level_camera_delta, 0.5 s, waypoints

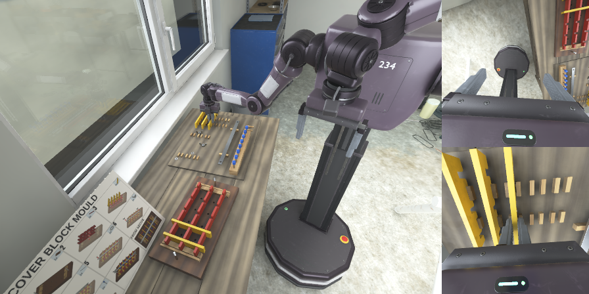R -101 811 1154, 1 100 -1, 96 -1 -29, 9. L 229 375 425, 0 100 0, -80 0 60, 110. Base. Camera 854, -4 66 75, 100 5 0

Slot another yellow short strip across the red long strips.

R501489499501500501491 L500500500500500500500 B500501500
